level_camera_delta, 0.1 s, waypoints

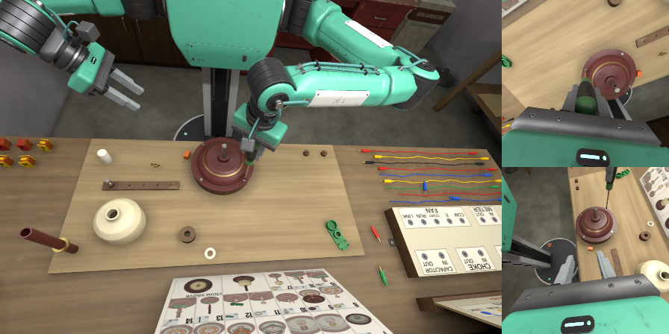R -218 434 422, 67 74 4, 7 -1 -100, 44. L 75 479 323, 0 100 -1, -86 0 51, 29. Base. Camera 694, 13 86 50, 99 -15 0

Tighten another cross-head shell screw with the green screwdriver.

R500500500500500500500 L499498502499448500471 B500500500
